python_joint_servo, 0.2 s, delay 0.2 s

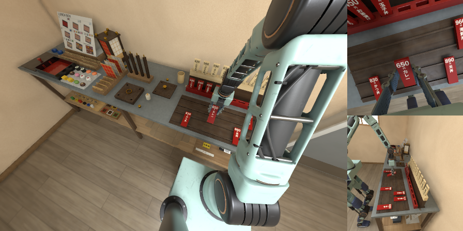R joints -20 30 -11 119 9 27 3, 467 80 109, 8 -1 -100, 0 -100 1, 41. Torso joints 397. Base. Camera -17 161 719, 49 20 -85, 38 -92 0
arm.servo_j([-0.350, 0.528, -0.183, 2.068, 0.154, 0.476, 0.057])
arm.gripper.move(0.041)
torso.move(0.397)
base.move(0.000, 0.000, 0.000)

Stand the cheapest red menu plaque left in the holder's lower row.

arm.servo_j([-0.350, 0.471, -0.210, 2.160, 0.137, 0.143, 0.053])
arm.gripper.move(0.032)
